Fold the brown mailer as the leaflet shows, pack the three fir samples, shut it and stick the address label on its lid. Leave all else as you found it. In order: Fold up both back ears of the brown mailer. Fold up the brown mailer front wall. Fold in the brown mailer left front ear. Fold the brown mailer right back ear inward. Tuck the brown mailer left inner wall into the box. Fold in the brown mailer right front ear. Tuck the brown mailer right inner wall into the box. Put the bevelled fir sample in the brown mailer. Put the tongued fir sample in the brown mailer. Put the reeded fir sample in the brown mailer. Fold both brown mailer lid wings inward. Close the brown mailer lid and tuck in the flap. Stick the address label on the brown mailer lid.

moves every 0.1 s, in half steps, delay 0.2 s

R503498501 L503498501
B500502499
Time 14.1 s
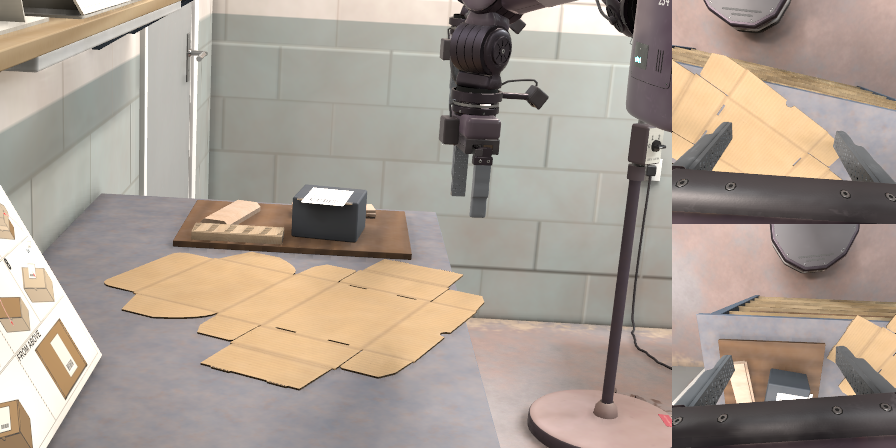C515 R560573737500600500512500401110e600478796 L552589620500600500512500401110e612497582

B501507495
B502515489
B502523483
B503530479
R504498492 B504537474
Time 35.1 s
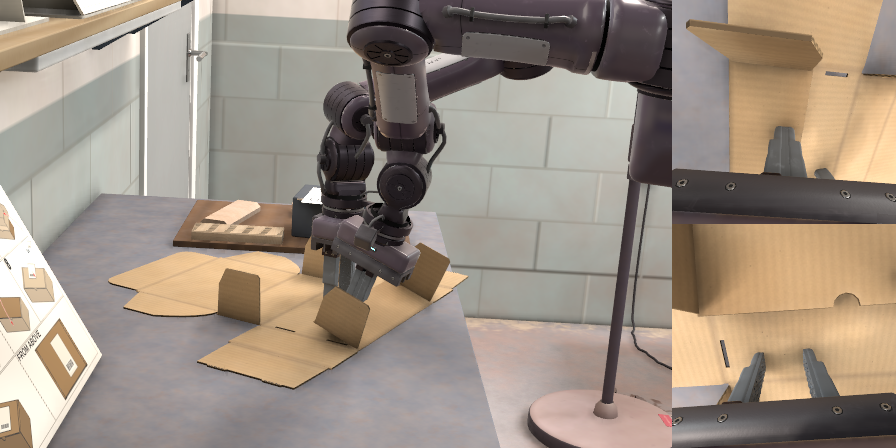C515 R509635650499600500455500411040e574536668 L513631619471595515415468542000e519520551

L526478472495502491500
L538462462494502489500
L545454457494498487500
L552468449492488484500
L555488439492476482500e501490464
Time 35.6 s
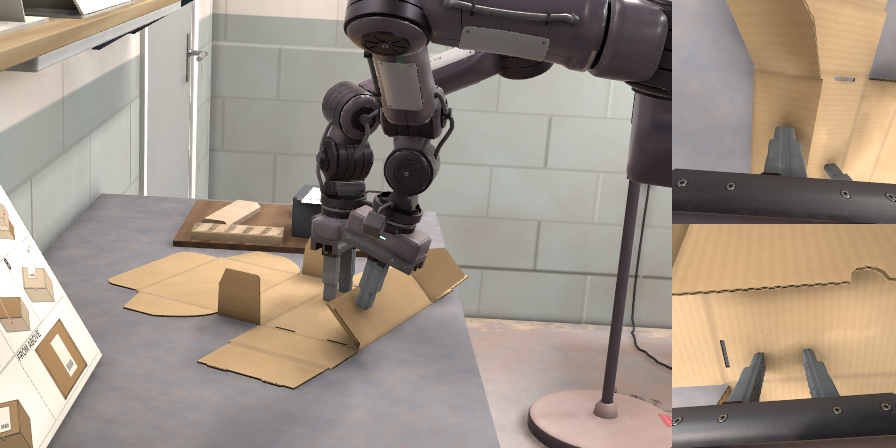C515 R509635650500600500455500411040e574536669 L519625613477596513414474544000e518517546

L542506431493470479500e502502461
L522516427493470479500
L502520425493472479500
L489522430494472481500e509526438
L468526441496468489500e510534442
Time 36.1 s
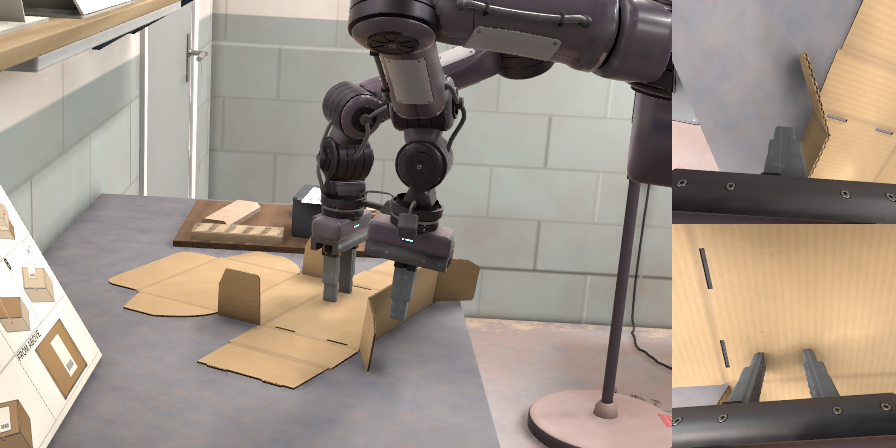C515 R509635650500600500455500411040e574536669 L529624595493600503403492524000e519515534

L446526459499466496500
L433522483499464498500
L429514503498462501500
L433506527498462501500
L439496546500464500500
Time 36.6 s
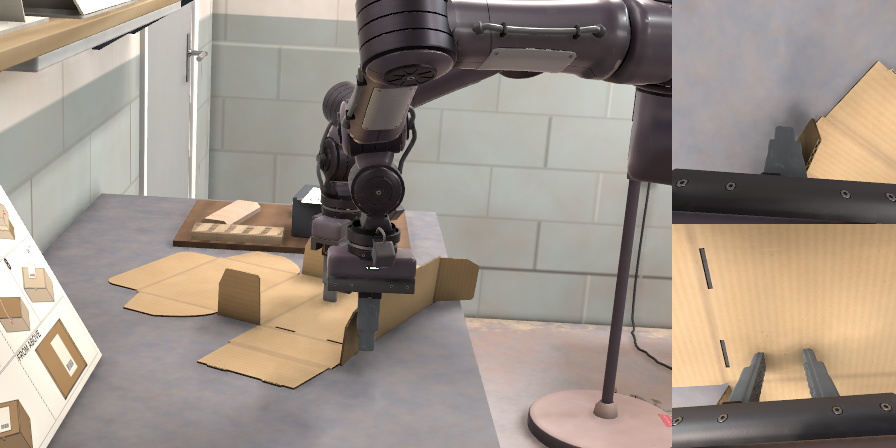C515 R509635650500600500455500411040e574536669 L517630583500600500400500492000e521521521

L457486561500464500500
L477480569501464502500
Re499516492 L499478572501464502500e493498559
L517482570500464500500e495498559
L535496560500466500500
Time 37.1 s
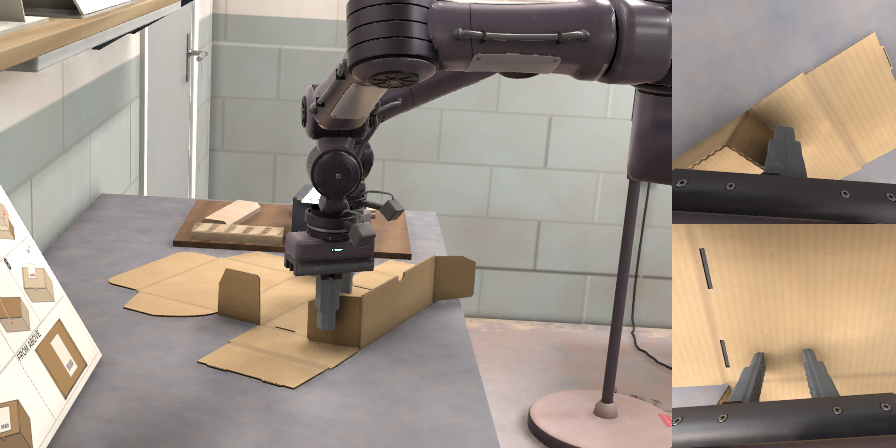C515 R509635650500600500455500411040e574536669 L505627599500600500411500455000e518523536

L548510547500466500500
L553514533500468500500
L551514519500472500500
L517524513500476500500
L481536513500480500500
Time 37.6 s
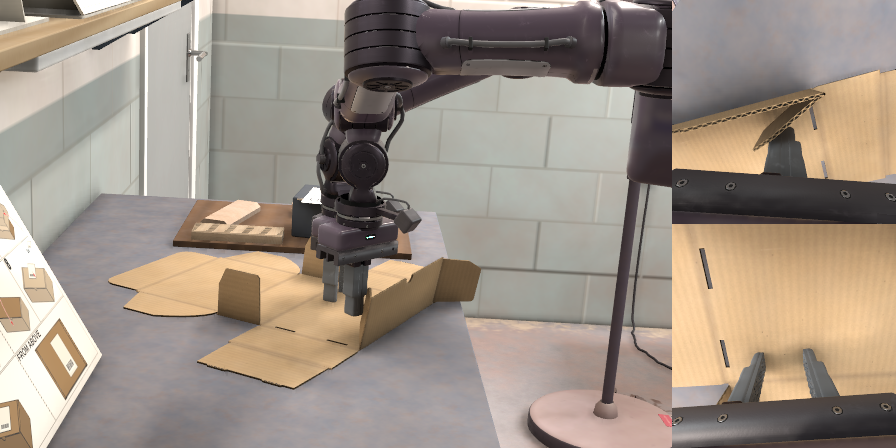C515 R509635650500600500455500411040e574536669 L516628610500600500427500432000e518526544

L476536510500488500500
L491528505
L500526500
L500524500
L499524498
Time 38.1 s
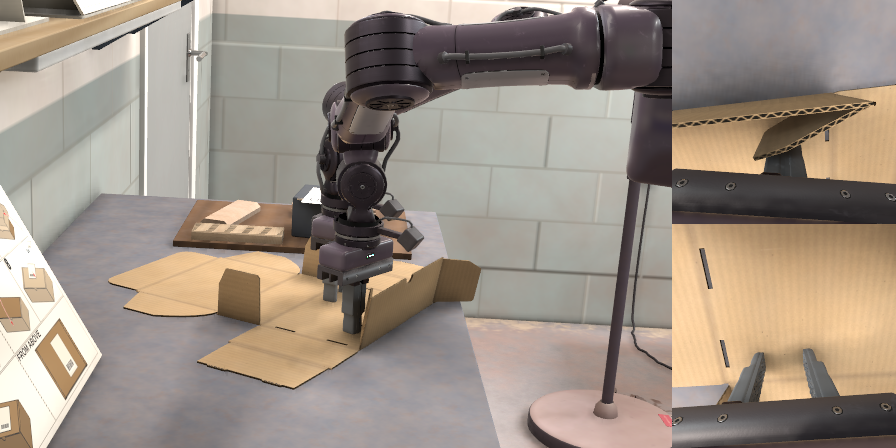C515 R509635650500600500455500411040e574536669 L514635612500600500436500423000e519532548

hold
hold
R513506502497500499500
R518484511499502498500
R522464535501504502500
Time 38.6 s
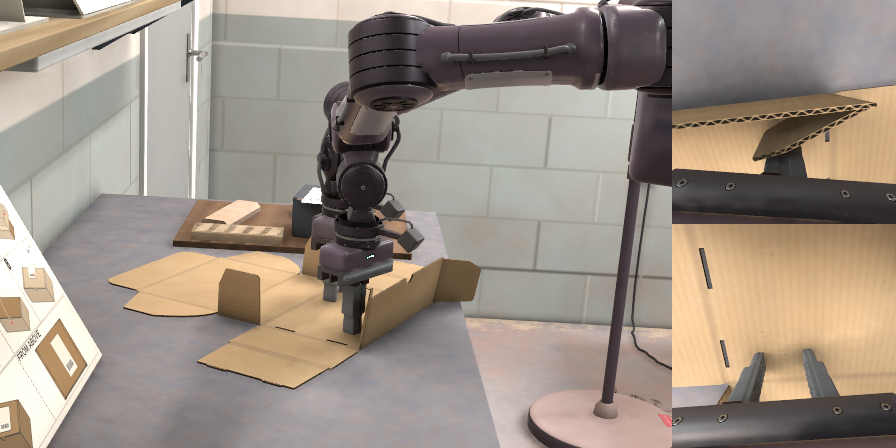C515 R509635650499600500455500411040e574536668 L514635612500600500436500423000e519532548

R522454558503502508500
R516458573503500508500
R502464575503500508500
R472476560
R446490541
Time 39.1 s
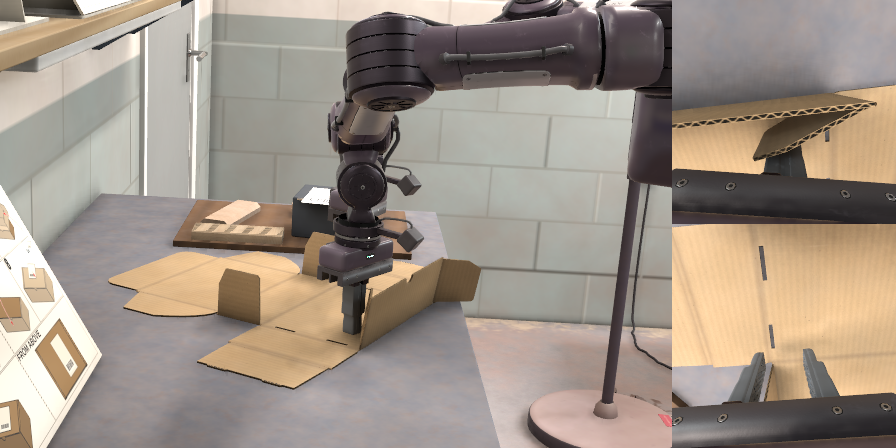C515 R514626664495600502454499411040e580530684 L514635612500600500436500423000e519532547

R438496529
R445496525
R470498517
R491498505
R501500504
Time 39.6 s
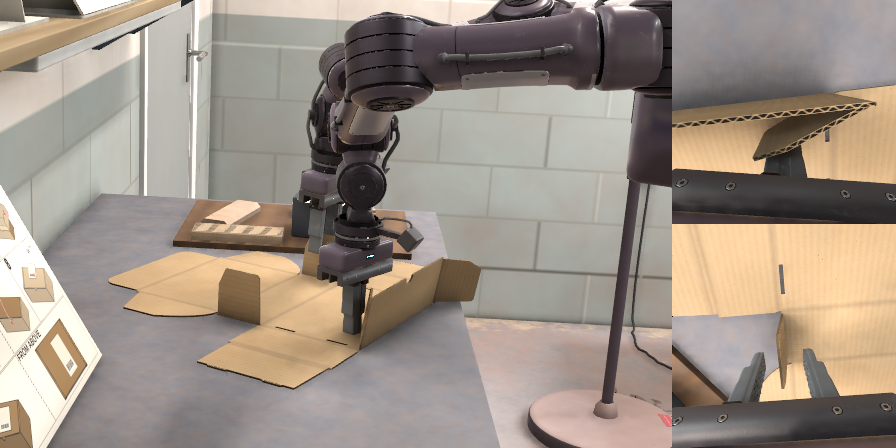C515 R500623674494600502454499411040e575531673 L514635612500600500436500423000e519532548

R501500502501500502460
hold
hold
hold
hold
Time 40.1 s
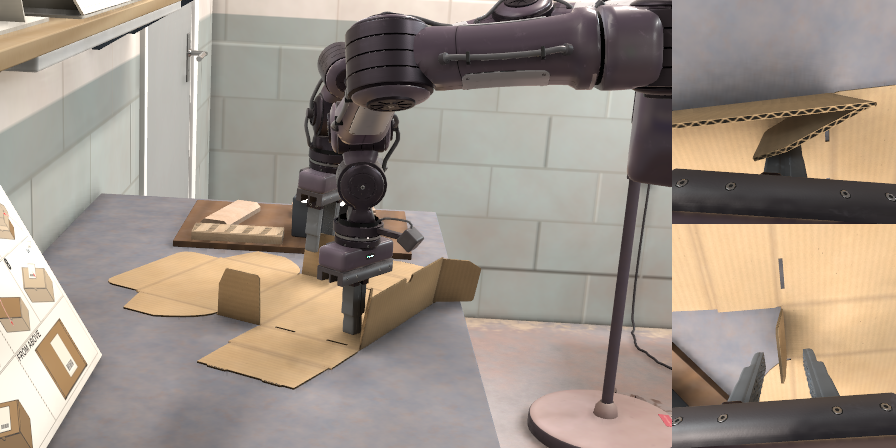C515 R500623674493600503453499411040e575531674 L514635612500600500436500423000e519532548

hold
hold
hold
R504502501
R519494494503500503500
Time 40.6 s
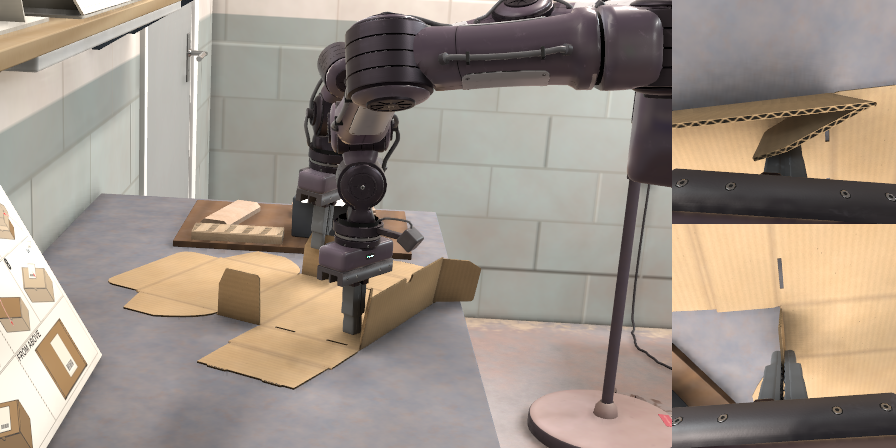C515 R500623674493600503453499412002e575531674 L514635613500600500436500423000e519532548

R535486484508500510500
R549482475506498513500 L499524498
R554482467504496511500e544498561
R552488459501494510500
R550498454501492510500
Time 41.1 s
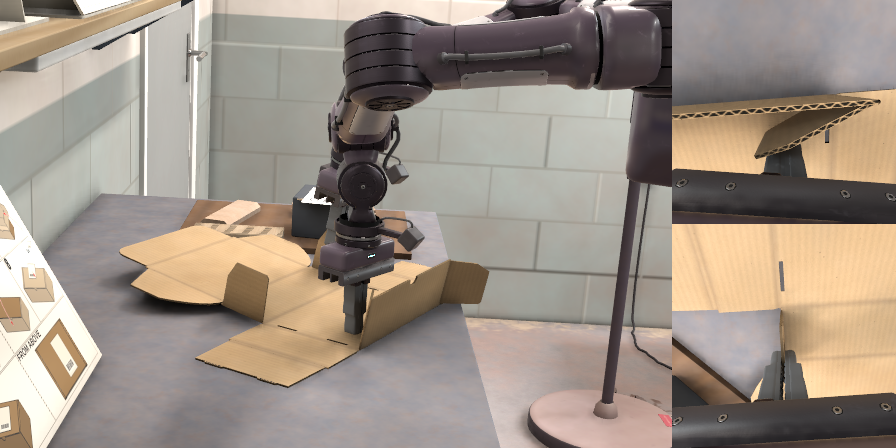C515 R507621673483598511450501413002e583528687 L515635613500600499435500424000e519532547

R551512451503490509500
R554526452503490508500
R550540456499490504500
R542550463499490504500
R532556468501492504500
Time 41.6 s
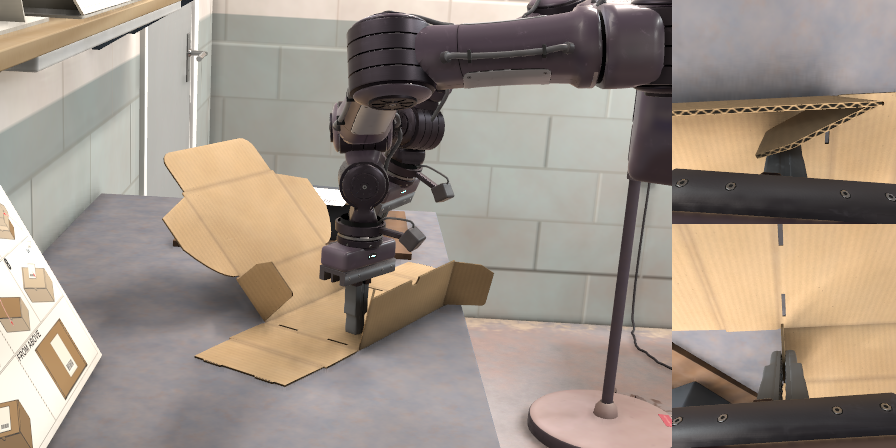C515 R519620666467592519450500413003e592529698 L515635613500600500435500424000e519532548

R525560475501494502500e504526501
R513562481501494502500e498522494
R502562487500494500500
R494560494499494498500
R489554499497494497500
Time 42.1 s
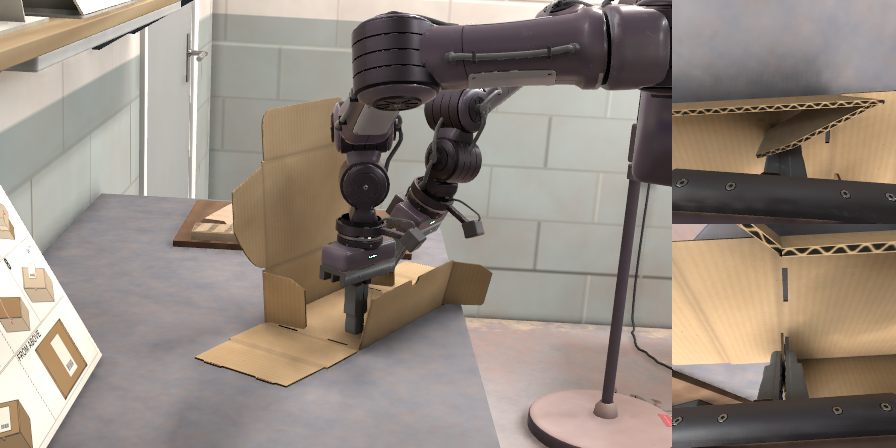C515 R527629661459588523451500413002e595534700 L515635613500600500436500423000e519533548

R490556501
R492550501
hold
hold
R494538500 L494498489e498490494
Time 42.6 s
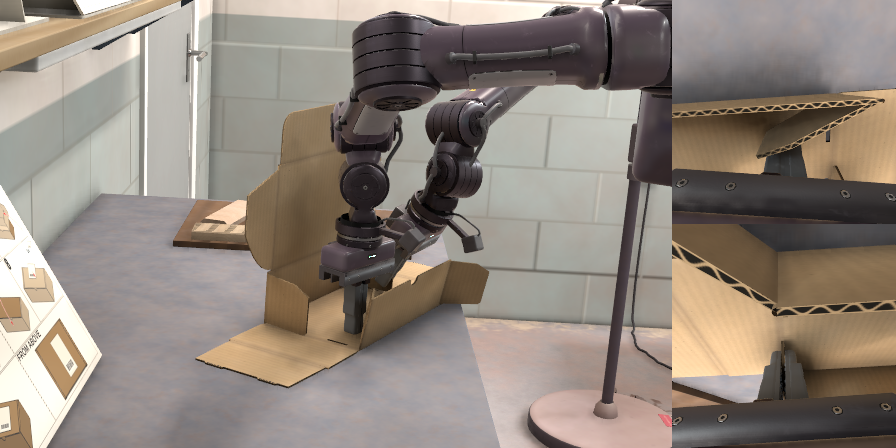C515 R526632661457587524452500412002e595537699 L515635613499600500436500423000e519533548

R495534497 L492468482499498498500e496476480
R496530499 L487436481500496500500e494462470
R502526499 L489420480500494500500e497456465
Re498508494 L479414475500494500500e499452465
L464420468500494500500e503440465
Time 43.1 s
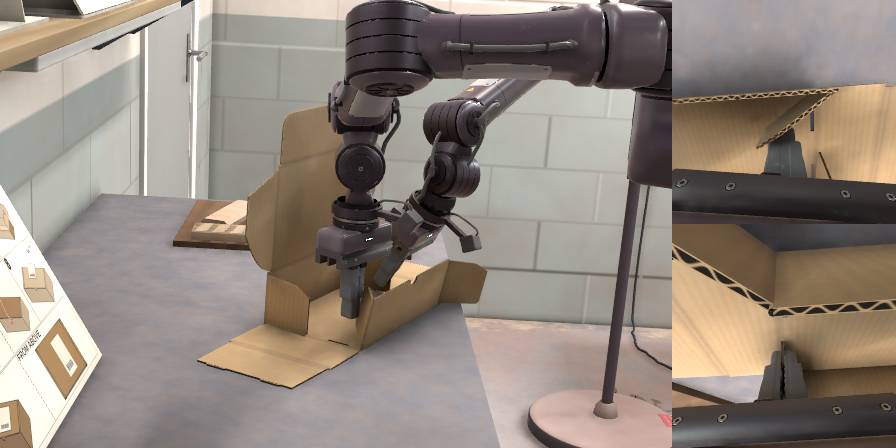C515 R525632661457587523453500412002e595536699 L513626609499600500437500422000e518528544

Re497506497 L447454450499494498500e502456457
L435486431499494498500e506482449
L430500422499494498500e507492447
L429504421500494500500
L430506422498494501500
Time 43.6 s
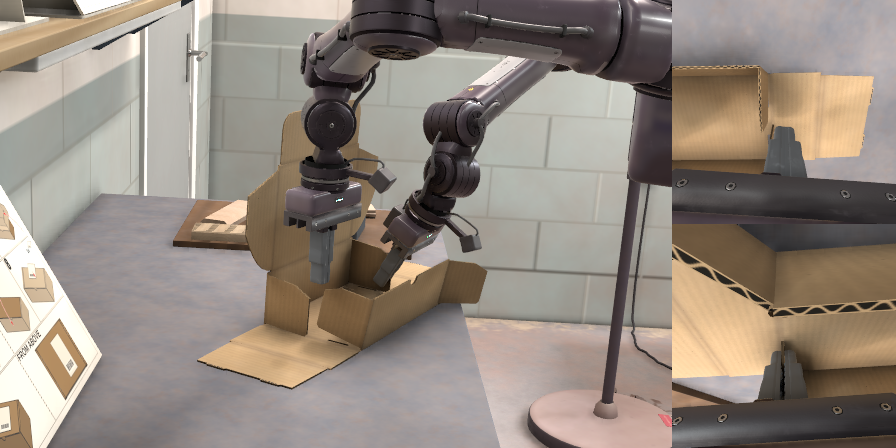C515 R525632661457587523453500412002e595536699 L500613596500600500442500418000e519517532

L430512424498494501500
L437532431500494500500
L444552439500494500500
L454558452
L466550467499496503500
